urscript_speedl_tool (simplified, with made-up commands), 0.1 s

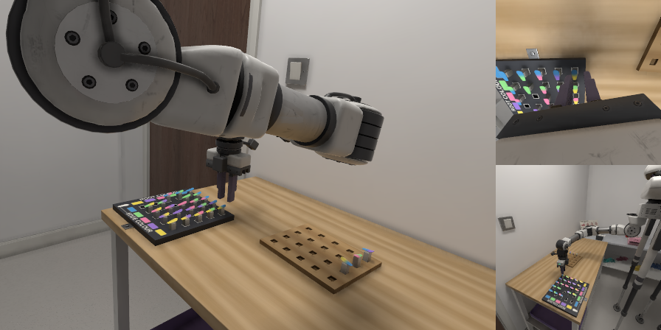R -31 311 785, 1 100 1, 83 -1 -56, 22. Base. Camera 382, 2 27 96, 100 -9 0

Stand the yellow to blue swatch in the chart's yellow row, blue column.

speedl(in_tool([-0.064, 0.262, 0.008, 0.00, 0.00, -0.92]), a=5)
rq_move(205)
set_base([0.000, 0.000, 0.00])
